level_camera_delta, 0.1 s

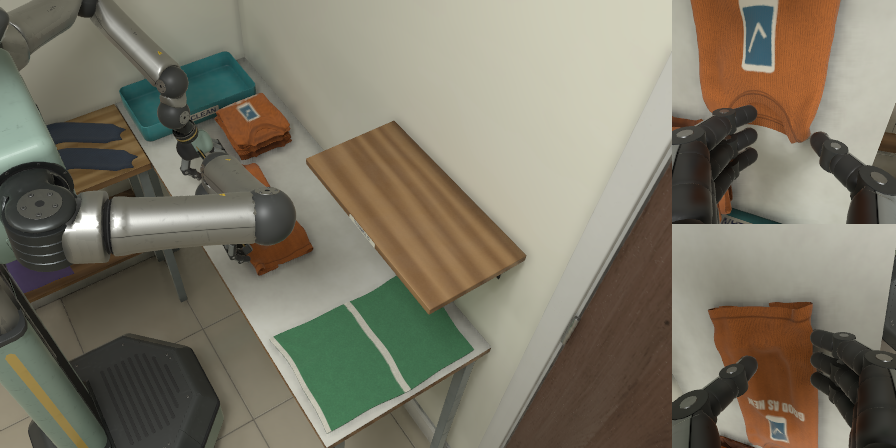R -193 1291 969, 27 95 18, -83 32 -45, 50, tips 0 -34 145, 23 33 146, 0 33 147, -23 33 147. L -333 1296 1225, 21 97 14, -84 25 -48, 49, tips 0 34 145, 23 -33 147, 0 -33 147, -23 -33 147. Base. Camera 2130, 1 78 62, 100 -1 0

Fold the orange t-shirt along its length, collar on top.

R511478511493498510501t500500500i500500500m500500500r500500500 L513478501494498510500t500500500i500500500m500500500r500500500 B500500500
